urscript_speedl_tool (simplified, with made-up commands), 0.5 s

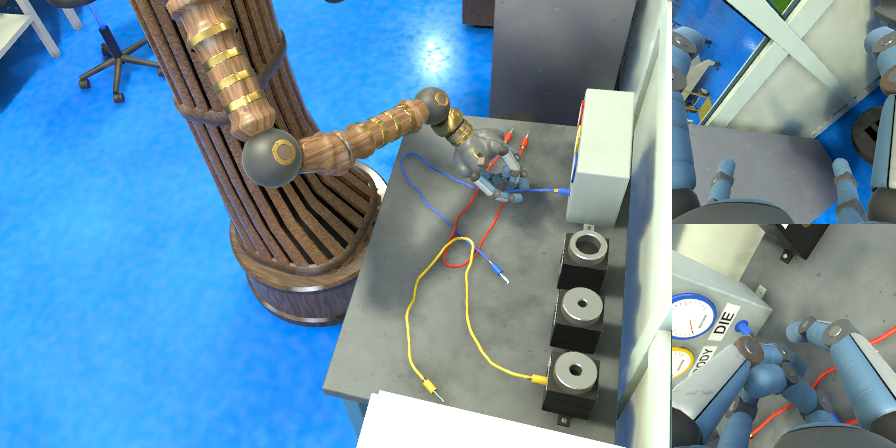R 237 1183 926, 64 67 -38, -56 75 36, 0, tips 0 18 152, 17 0 179, 0 -23 110, -17 0 179. L 360 882 1552, 77 56 -30, -37 1 -93, 195, tips 0 110 179, 110 0 179, 0 -110 179, -110 0 179. Camera 1282, -12 80 59, 99 15 0

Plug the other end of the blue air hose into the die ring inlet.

right: speedl(in_tool([0.187, 0.089, -0.019, -0.22, 0.60, 0.60]), a=5)
right: rq_move(255)
right: set_thumb([0.000, 0.001, -0.004])
right: set_index([0.000, 0.000, 0.000])
right: set_middle([0.000, 0.000, 0.000])
right: set_ring([0.000, 0.000, 0.000])
left: speedl(in_tool([0.000, 0.000, 0.000, 0.00, 0.00, 0.00]), a=5)
left: rq_move(0)
left: set_thumb([0.000, 0.000, 0.000])
left: set_index([0.000, 0.000, 0.000])
left: set_middle([0.000, 0.000, 0.000])
left: set_ring([0.000, 0.000, 0.000])
